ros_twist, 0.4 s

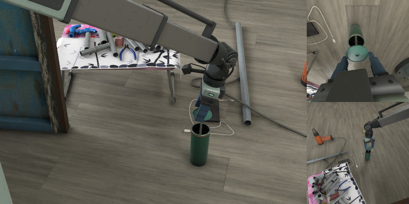R 572 552 228, -26 2 -97, -8 -100 0, 62. Camera 436 -572 1141, -1 79 -62, 100 1 0

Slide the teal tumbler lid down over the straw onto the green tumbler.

twist: {linear: {x: -0.001, y: 0.003, z: -0.020}, angular: {x: 0.00, y: 0.00, z: 0.00}}
gripper: {position: 0.057}
